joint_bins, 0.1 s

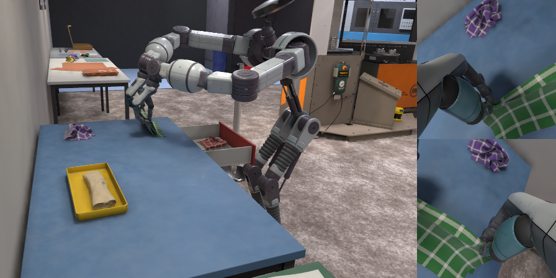R joints 124 33 -110 89 76 -67 59, 815 -122 939, -28 -9 -96, 96 0 -28, 0, tips 20 47 154, 29 64 155, 6 61 154. L joints 102 33 -78 88 61 -82 53, 819 91 938, -28 1 -96, -96 0 28, 0, tips 21 -52 152, 32 -66 154, 5 -65 153. Torso joints 453. Base. Camera 1183 1773 1433, -36 -87 -33, -93 37 4

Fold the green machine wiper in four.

129 129 129 129 126 129 129 0 128 128 128 128 128 128 128 128 128 129 129 128 129 124 130 129 0 128 128 128 128 128 128 128 128 128 128 128 128 128
